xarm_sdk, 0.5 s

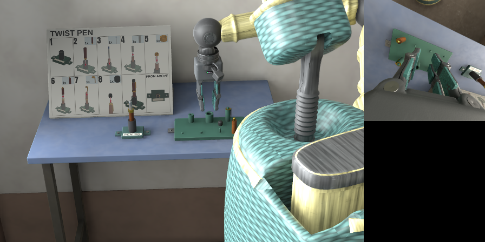R 647 -60 122, 0 1 -100, 30 95 1, 29. Camera -835 635 1049, 79 -32 -52, -39 -92 -3
arm.set_servo_cartesian([647.0, -60.1, 122.4, 179.7, 0.0, 162.4])
arm.set_gripper_position(221)

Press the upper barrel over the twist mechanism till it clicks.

arm.set_servo_cartesian([611.5, -126.0, 97.7, 180.0, -0.3, 157.5])
